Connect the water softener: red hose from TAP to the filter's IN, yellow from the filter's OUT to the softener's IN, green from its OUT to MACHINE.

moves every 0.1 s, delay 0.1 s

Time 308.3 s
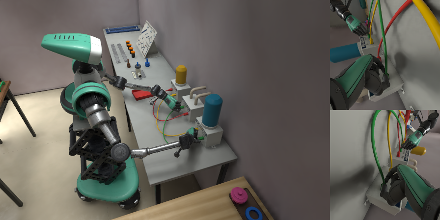C540 R553740465579556526464509593000t518536606i519557607m507545563r490543556l478542551e445709414 L527741539577556531467492594001t518465606i519443607m506455562r490457556l478458551e412720590

R499494500t500497500i499503500 L499496500t500503500i500497500
R496486499t500496500i499505500m500500501r500500501l500500501 L495487498t500504501i499497500
R490478496t500490501i499510500m500499505r499500503l500498504 L489477496t500509500i499491500m500501504r500501504l501502502
R483471493t499491501i499509500m500498507r500499504l500499503 L483470494t499508501i498490500m500501506l500501503
R476467491m500499507r500498506l500499504 L476467492t499506501r500502507l501502506e495503503
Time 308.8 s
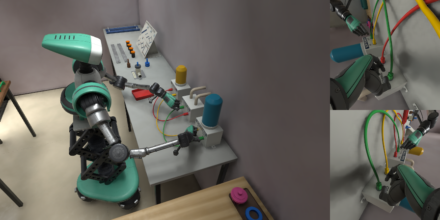C540 R549731463579556526464509593013t518527606i517567608m507544567r490543558l478540553e442706409 L523733538577556531467492594013t517473606i518434607m506456566r490458559l478459553e412720591

R469469490m499500506r500499503l501500502 L468468490t499502500m500500506l500501503
R466473490l501498504 L465473489t500501500i500499501m500500506r500499503
R467476490m500500503r500500502 L467477489r500500502l500500502
R472481491l501499503 L473482490m500500503r500500502
R479487493r500500502 L480487492r500501503
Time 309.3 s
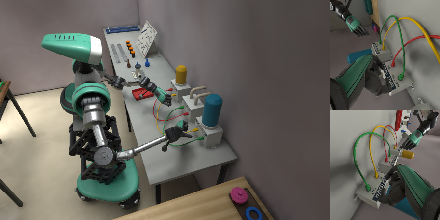C540 R532717458579555526464509593016t517525606i517569608m506543574r490541563l479539558e428700398 L507719532577556531467493594017t517475607i517431608m506456574r490459564l478460557e408722593

R488492496r500500502l500500502 L488492496l500500502
R495497498l500500501 L495497498
hold
Rr500499501 L500500500l501501501
hold
